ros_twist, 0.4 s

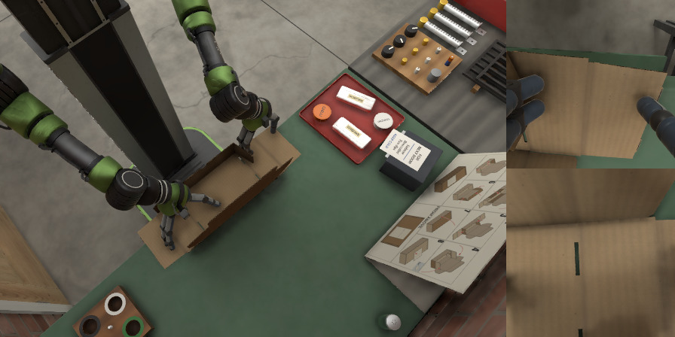R 389 -115 12, 47 -3 -88, -2 -100 2, 126, tips 0 -84 140, 12 82 142, -12 86 140. L 337 191 28, 14 -4 -99, 5 100 -4, 80, tips 0 49 146, 12 -48 147, -12 -48 147. Base. Camera 702 -137 989, -30 24 -92, 69 72 -4

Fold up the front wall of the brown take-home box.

right_twist: {linear: {x: 0.001, y: 0.000, z: 0.000}, angular: {x: 0.00, y: 0.00, z: 0.00}}
right_gripper: {position: 0.126}
right_thumb: {thumb_x: 0.000, thumb_y: -0.003, thumb_z: -0.002}
right_index: {index_x: 0.000, index_y: 0.003, index_z: -0.001}
right_middle: {middle_x: 0.000, middle_y: 0.003, middle_z: 0.000}
left_twist: {linear: {x: -0.003, y: -0.133, z: -0.004}, angular: {x: -0.01, y: -0.01, z: 0.00}}
left_gripper: {position: 0.081}
left_thumb: {thumb_x: 0.000, thumb_y: 0.000, thumb_z: 0.000}
left_index: {index_x: 0.000, index_y: 0.000, index_z: 0.000}
left_middle: {middle_x: 0.000, middle_y: 0.000, middle_z: 0.000}
cmd_vel: {linear: {x: 0.000, y: 0.000}, angular: {z: 0.000}}
